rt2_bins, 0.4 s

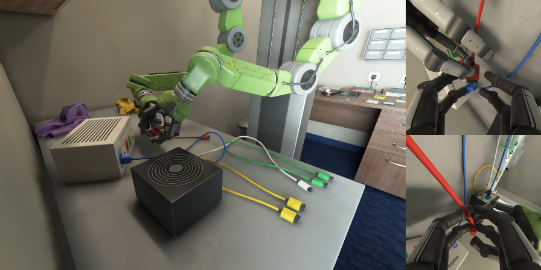R 508 -104 89, 21 85 -48, -36 52 77, 0, tips 18 -8 147, 18 8 147, -18 11 144, -18 -12 144. L 547 -79 101, 44 -49 -75, -38 66 -65, 39, tips 18 27 146, 18 -28 146, -18 -20 146, -18 19 146. Base. Camera 786 400 325, -62 -67 -41, -72 69 -2

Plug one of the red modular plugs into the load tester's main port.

0 128 128 128 128 128 128 254 128 128 128 128 128 128 128 128 128 128 128 128 123 134 138 125 132 130 181 128 127 128 128 132 128 128 128 128 128 128 128 128 128 128
